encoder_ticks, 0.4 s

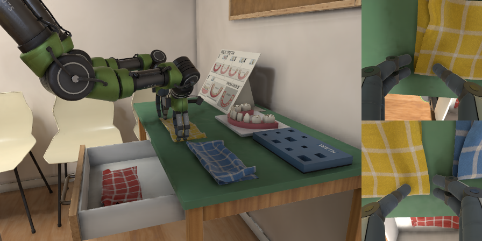R joints -22 25 67 39 -77 107, 576 56 807, 0 3 -100, 2 -100 -3, 34, tips 0 -26 146, 12 25 147, -12 25 147. L joints 19 22 71 41 -103 79, 577 313 808, 0 -3 -100, 3 -100 3, 34, tips 0 26 146, 12 -25 147, -12 -25 147. Torso joints 642. Base. Camera 333 -838 1147, 26 92 -30, 96 -28 -4
1798,2329,2807,2496,1169,3265,34,0,-26,146,12,25,147,-12,25,147,2262,2299,2854,2510,871,2942,34,0,26,146,12,-25,147,-12,-25,147,642,0,0,2048

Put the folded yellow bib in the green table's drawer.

1798,2330,2794,2498,1178,3256,34,0,-26,146,12,25,147,-12,25,147,2262,2301,2836,2508,883,2933,34,0,26,146,12,-25,147,-12,-25,147,642,0,0,2048
